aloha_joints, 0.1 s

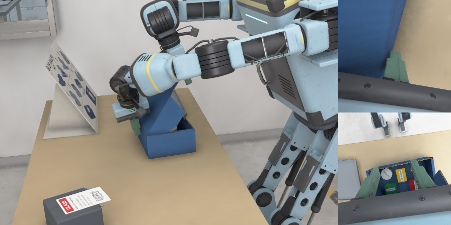R joints 111 12 -85 91 109 -99 82, 401 1 1017, -34 0 -94, 1 100 0, 60. L joints 105 3 -106 48 114 -71 -49, 574 -1 852, -17 -25 -95, 98 0 -18, 0. Torso joints 447. Base. Camera 809 1463 1487, -22 -91 -36, -97 25 -5
[1.829, 0.051, -1.847, 0.839, 1.993, -1.237, -0.858, 0.00, 1.945, 0.213, -1.477, 1.588, 1.910, -1.725, 1.427, 0.55, 0.447, 0.000, 0.000, 0.000]

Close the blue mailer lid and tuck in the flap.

[1.829, 0.051, -1.847, 0.839, 1.993, -1.237, -0.858, 0.03, 1.929, 0.227, -1.502, 1.665, 1.850, -1.678, 1.473, 0.55, 0.447, 0.000, 0.000, 0.000]
